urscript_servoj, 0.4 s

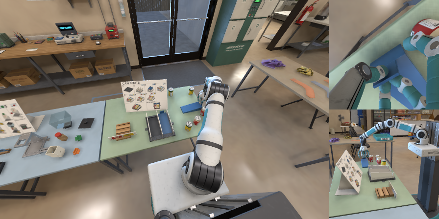R joints 33 67 56 0 57 -122, 649 -386 72, 0 0 -100, 2 100 0, 4, tips 0 -4 144, 53 -17 147, 6 11 143, -6 12 144, -53 -17 147. Torso joints 718. Base. Camera 17 165 880, 61 -16 -77, -26 -97 0
servoj([0.5810, 1.1637, 0.9734, 0.0013, 1.0011, -2.1283])
rq_move(249)
set_thumb([0.000, -0.004, 0.144])
set_index([0.053, -0.017, 0.147])
set_middle([0.006, 0.011, 0.143])
set_ring([-0.006, 0.012, 0.144])
set_little([-0.053, -0.017, 0.147])
set_torso([0.718])
set_base([0.000, 0.000, 0.0000])

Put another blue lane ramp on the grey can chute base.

servoj([0.5816, 1.0787, 1.0044, 0.0022, 1.0553, -2.1292])
rq_move(255)
set_thumb([0.000, 0.014, 0.132])
set_index([0.053, -0.017, 0.146])
set_middle([-0.002, -0.002, 0.134])
set_ring([0.002, -0.002, 0.134])
set_base([0.000, 0.000, 0.0001])
